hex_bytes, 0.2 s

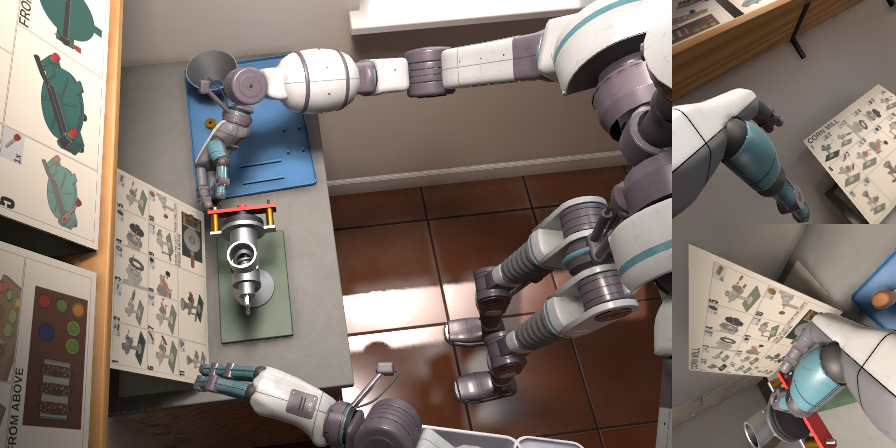R -253 1170 642, 10 0 -99, -58 81 -6, 17, tips 22 30 153, 24 82 154, 9 54 93. L -140 1009 203, -62 77 17, 74 64 -20, 119, tips 21 14 152, 30 -130 154, 6 -130 154. Base. Camera 2225, 0 90 44, 100 0 0

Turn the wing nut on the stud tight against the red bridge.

7E680B7F7800800800BD78008008007F38107F4800800800800800800800800800000800800800800800800800800800800800800
